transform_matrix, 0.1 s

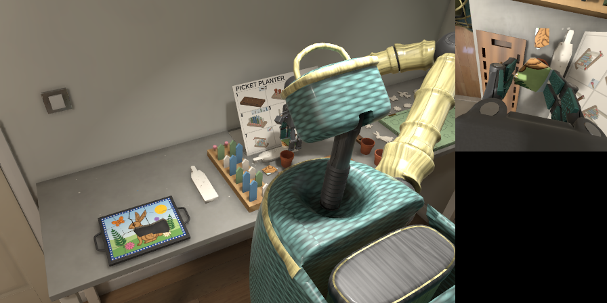R 575 -322 149, 0 -1 -100, 98 -18 0, 64. Base. Camera -345 460 1057, 68 -37 -63, -49 -87 -1
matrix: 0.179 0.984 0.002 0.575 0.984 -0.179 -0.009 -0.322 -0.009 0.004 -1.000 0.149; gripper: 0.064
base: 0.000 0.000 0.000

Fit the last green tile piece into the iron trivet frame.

matrix: 0.145 0.989 0.002 0.571 0.989 -0.145 0.000 -0.260 0.000 0.002 -1.000 0.167; gripper: 0.055
